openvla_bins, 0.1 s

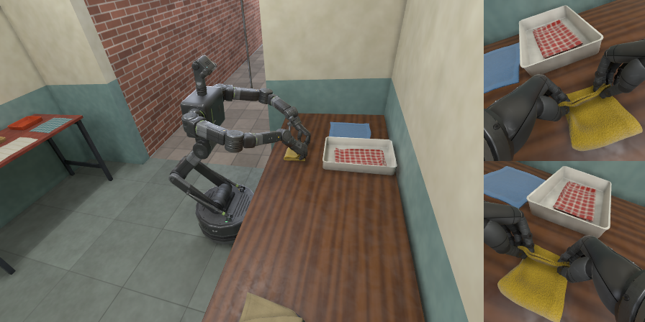R 360 -44 1614, 14 49 86, 95 18 -25, 1, tips 16 38 125, 22 55 127, 3 54 125, -13 52 121, -28 53 109. L 388 -98 1682, -11 96 27, -95 -18 26, 1, tips 10 -39 124, 20 -54 126, 3 -56 127, -12 -48 120, -28 -54 110. Base. Camera 986, -13 -80 -58

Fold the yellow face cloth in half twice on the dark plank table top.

129 128 127 128 128 128 19 128 126 128 128 129 128 128 130 128 128 129 128 128 130 128 129 128 128 128 127 128 16 129 130 128 128 126 128 128 127 128 128 127 128 128 127 128 128 128 128
